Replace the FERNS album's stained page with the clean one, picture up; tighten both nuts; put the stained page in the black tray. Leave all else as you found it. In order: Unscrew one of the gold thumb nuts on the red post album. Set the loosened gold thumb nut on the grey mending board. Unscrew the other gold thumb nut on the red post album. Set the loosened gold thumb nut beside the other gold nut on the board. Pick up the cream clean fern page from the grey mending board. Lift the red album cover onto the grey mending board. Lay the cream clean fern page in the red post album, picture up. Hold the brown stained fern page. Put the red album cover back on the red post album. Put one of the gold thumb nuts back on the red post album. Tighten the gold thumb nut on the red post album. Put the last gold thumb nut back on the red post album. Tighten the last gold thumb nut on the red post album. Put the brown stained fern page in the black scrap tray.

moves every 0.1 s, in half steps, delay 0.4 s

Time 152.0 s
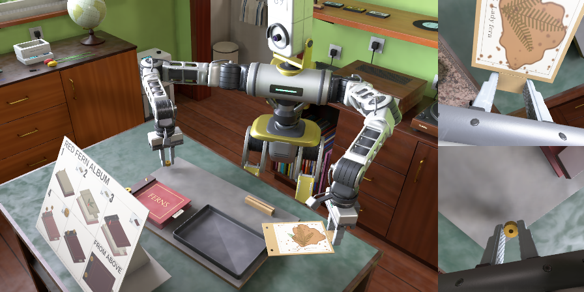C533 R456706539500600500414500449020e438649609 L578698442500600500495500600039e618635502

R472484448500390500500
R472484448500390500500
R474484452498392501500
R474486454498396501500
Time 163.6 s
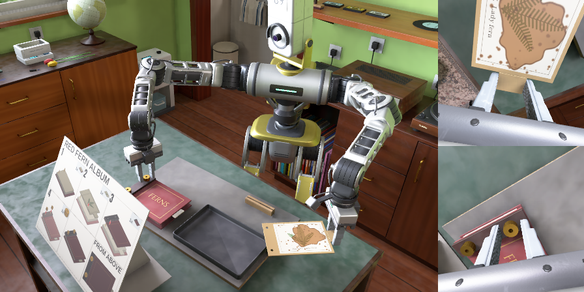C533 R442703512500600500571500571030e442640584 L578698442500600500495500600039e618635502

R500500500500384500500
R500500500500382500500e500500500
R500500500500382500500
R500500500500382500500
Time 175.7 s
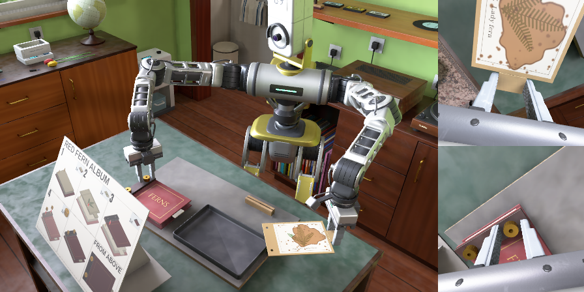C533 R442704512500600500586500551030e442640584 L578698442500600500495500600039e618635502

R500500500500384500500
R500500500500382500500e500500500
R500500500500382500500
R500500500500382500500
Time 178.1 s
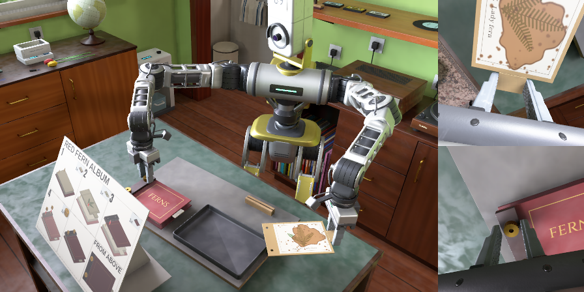C533 R442704512500600500584500445029e441644584 L578698442500600500495500600039e618635502

R500500500500550500500
R500500500500594500504
R500500500500614500500
R500500500500616500500e501492497
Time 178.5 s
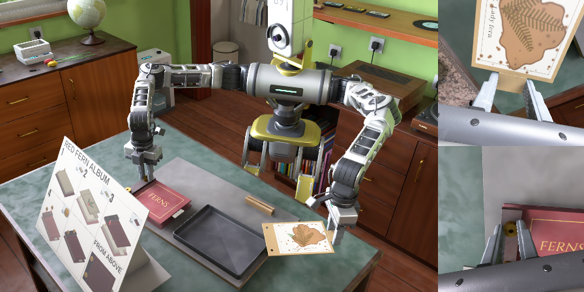C533 R442704512500600500592500462019e441644584 L578698442500600500495500600039e618635502

R500500500500616500500
R500500500500618500500
R500500500500618500500
R500500500500618500500
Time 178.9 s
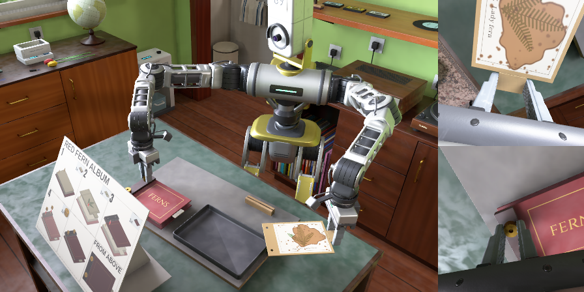C533 R442704512500600500546500411019e441644584 L578698442500600500495500600039e618635502

R500500500500618500500e501492497
R500500500500616500500
R500500500500616500500
R500500500500618500500
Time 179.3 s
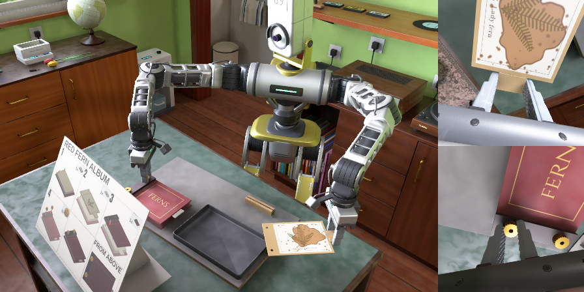C533 R442704512500600500460500408019e441644584 L578698442500600500495500600039e618635502

R500500500500618500500e501494497
R500500500500618500500
R500500500500618500500
R500500500500608500500
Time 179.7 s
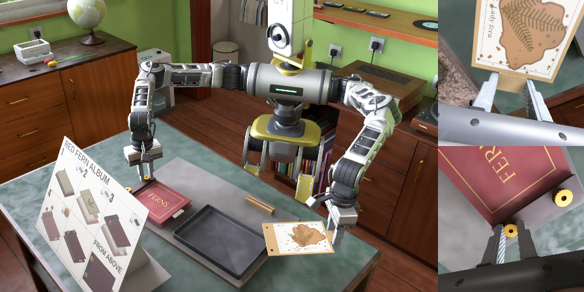C533 R442704512500600500404500473019e442643584 L578698442500600500495500600039e618635502

R500500500500568500500
hold
hold
hold
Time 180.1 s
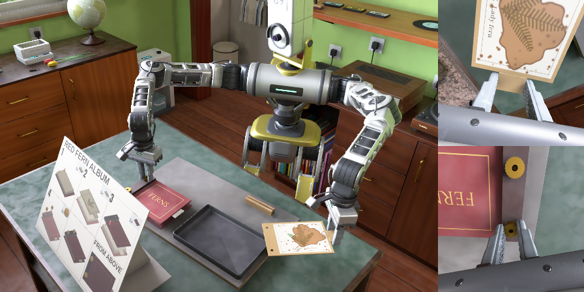C533 R442704512500600500419500558019e442642584 L578698442500600500495500600039e618635502

R500502500500522500500
R500502500500544500500e501496502
R500502500500552500500
R500502500500552500500
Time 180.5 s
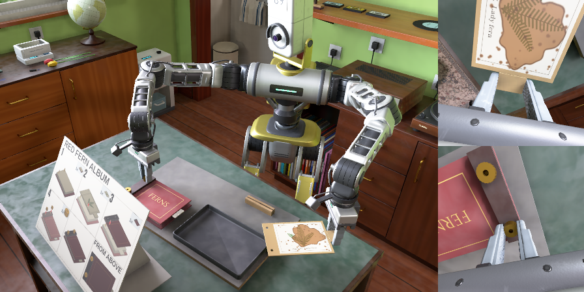C533 R442704512500600500432500573019e442642584 L578698442500600500495500600039e618635502

R500502500500552500500
R500502500500552500500
R500502500500552500500e501496502
R500502500500550500500
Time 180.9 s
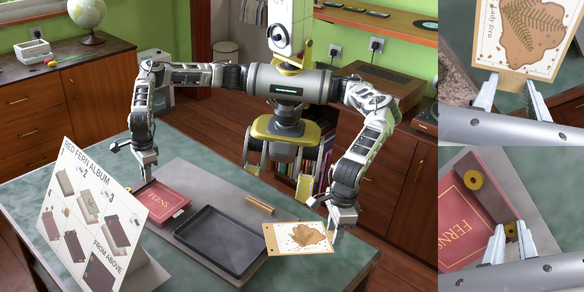C533 R442704512500600500458500591019e442642584 L578698442500600500495500600039e618635502

R500502500500550500500
R500502500500552500500
R500502500500554500500
R500502500500554500500
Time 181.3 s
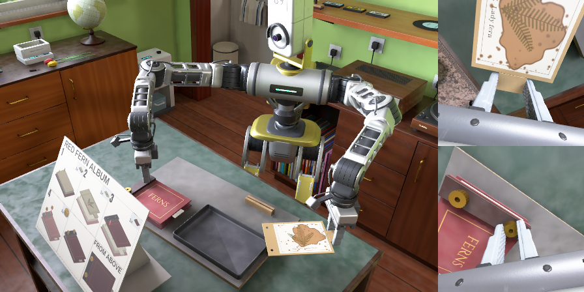C533 R442704512500600500496500600019e442641584 L578698442500600500495500600039e618635502

R500502500500552500500e502492499
R500500500500492500500
R500500500500470500500
hold
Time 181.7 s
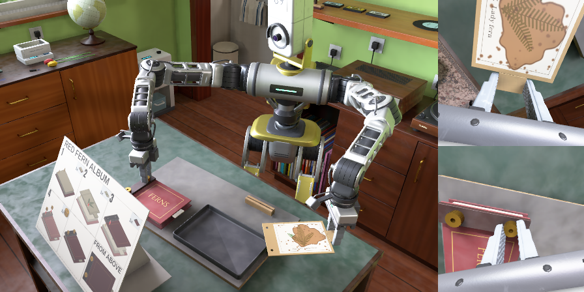C533 R442704512500600500535500594019e442641584 L578698442500600500495500600039e618635502

hold
hold
R500500500500522500500
R500502500500548500500
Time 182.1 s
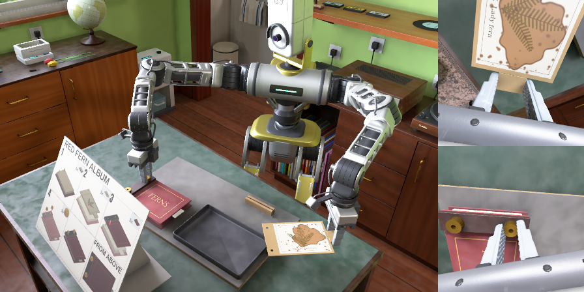C533 R442704512500600500537500593019e442640584 L578698442500600500495500600039e618635502

R500502500500560500500
R500502500500560500500
R500502500500560500500
R500502500500556500490
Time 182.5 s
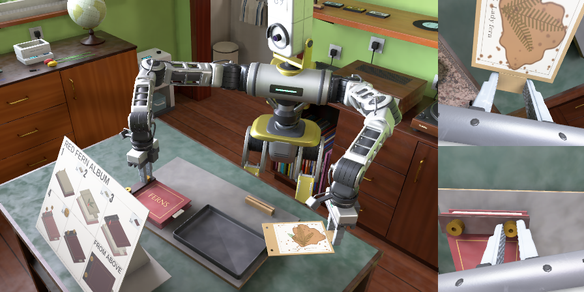C533 R442704512500600500551500586020e442640584 L578698442500600500495500600039e618635502

R500502500500534500500
hold
hold
R501500502500500500510
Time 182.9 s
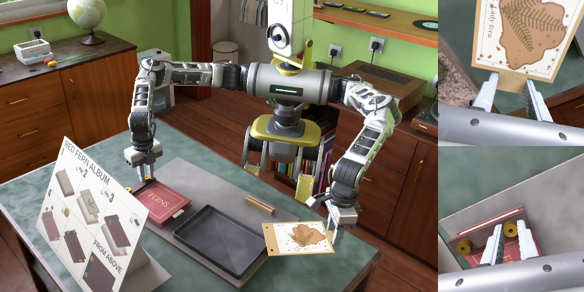C533 R442704512500600500583500556020e442640584 L578698442500600500495500600039e618635502

hold
R498500501
hold
L502500499
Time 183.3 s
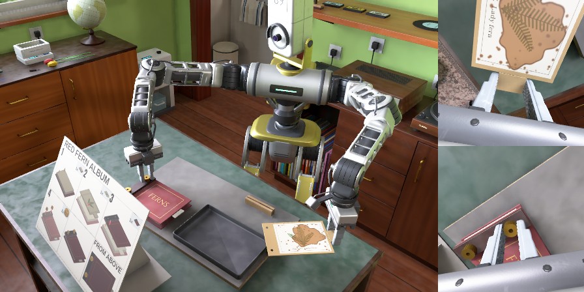C533 R442704512500600500586500552030e442640584 L578698442500600500495500600039e618635502

R500492500 L514502498500504500500
R500482500 L530502494500508500500
R500464500 L555504488500514500500
R497450503500500500530 L577506483500518500500
R485436513 L585508483500520500500
